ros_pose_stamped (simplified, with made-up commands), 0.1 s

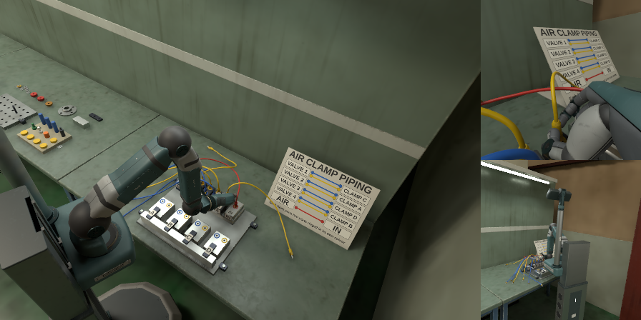R 607 22 82, 58 47 -66, 73 -67 17, 2, tips 22 32 108, 19 53 109, 7 45 64. Base. Camera 44 -645 1156, 48 53 -70, 79 -60 9
pose: {position: {x: 0.6067, y: 0.0216, z: 0.0824}, orientation: {x: -0.820, y: -0.398, z: -0.401, w: 0.092}}
gripper: {position: 0.0022}
thumb: {thumb_x: 0.0223, thumb_y: 0.0318, thumb_z: 0.1083}
index: {index_x: 0.0190, index_y: 0.0533, index_z: 0.1092}
middle: {middle_x: 0.0068, middle_y: 0.0447, middle_z: 0.0642}
base: {forward: 0.0000, left: 0.0000, turn_left: 0.000}

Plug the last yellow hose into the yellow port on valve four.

pose: {position: {x: 0.6049, y: 0.0215, z: 0.0734}, orientation: {x: -0.811, y: -0.414, z: -0.407, w: 0.075}}
gripper: {position: 0.0000}
thumb: {thumb_x: 0.0207, thumb_y: 0.0548, thumb_z: 0.0923}
index: {index_x: 0.0244, index_y: 0.0307, index_z: 0.0914}
middle: {middle_x: 0.0068, middle_y: 0.0447, middle_z: 0.0633}
